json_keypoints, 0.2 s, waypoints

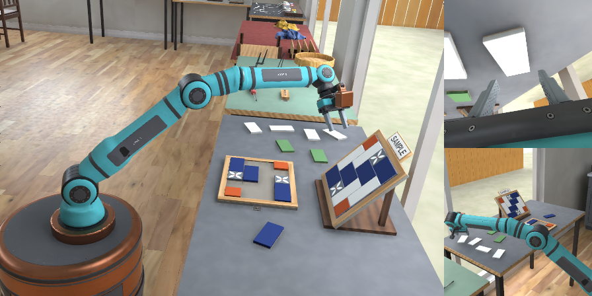R 1087 213 44, 34 -53 -77, 84 54 0, 67. Camera 684 -1448 710, -4 90 -44, 100 7 6
{"arm": {"points": [1046.3, 277.1, 137.0, 1050.3, 189.6, 44.1, 1123.7, 236.5, 44.0]}}

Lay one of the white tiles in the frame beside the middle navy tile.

{"arm": {"points": [1046.3, 276.2, 130.3, 1050.3, 188.7, 37.4, 1123.7, 235.5, 37.3]}}
